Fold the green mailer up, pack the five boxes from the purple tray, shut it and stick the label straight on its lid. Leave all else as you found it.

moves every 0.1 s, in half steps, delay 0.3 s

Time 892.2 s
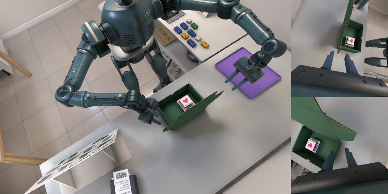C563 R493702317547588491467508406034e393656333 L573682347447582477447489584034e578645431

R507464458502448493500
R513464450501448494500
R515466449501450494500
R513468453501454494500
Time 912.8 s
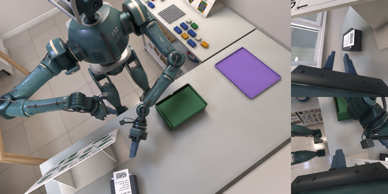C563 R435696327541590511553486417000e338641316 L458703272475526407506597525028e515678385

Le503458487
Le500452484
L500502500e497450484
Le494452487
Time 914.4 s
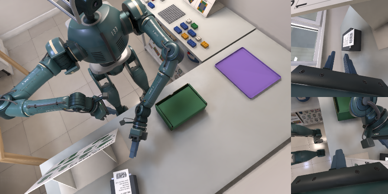C563 R435696327541590511553486417000e338641316 L458703272475525406506597525028e511655378

L465554482492500509500e451576497
L471544477492500506500
L480528470
L486512465497500500500
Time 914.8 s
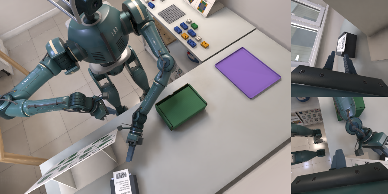C563 R435696327541590511553486417000e338641316 L450717268475518405498598519028e504673377

L490504462
L491502464
L495500478
L499500493
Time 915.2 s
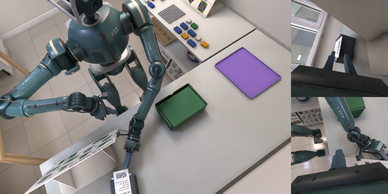C563 R435696327541590511553486417000e338641316 L446722261474514404497599515028e492684376

hold
L500500500500498500494
hold
hold
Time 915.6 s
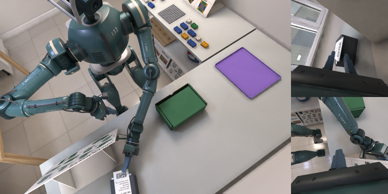C563 R435696327541590511553486417000e338641316 L445722257474514404497599515028e484685374

L500500500500500500494
hold
L500500500500500500494
hold
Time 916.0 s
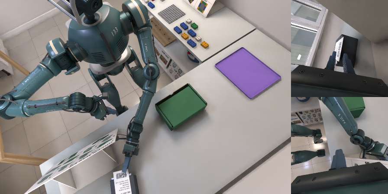C563 R435696327541590511553486417000e338641316 L445722257475514404497599515018e484685374

L500500500500500500497
hold
L500500500500500500497
hold
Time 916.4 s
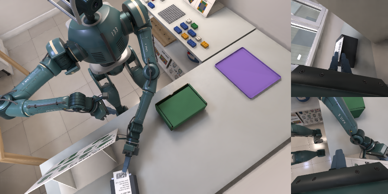C563 R435696327541590511553486417000e338641316 L445722257475514404496599515006e484685374

hold
L498510501503502500500
hold
hold
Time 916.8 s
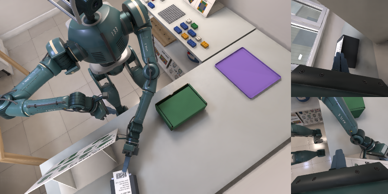C563 R435696327541590511553486417000e338641316 L445721257475513404496599514000e484685374

hold
L501490504502502499500
L503468510499502498500
L518444519494500499500e564466502
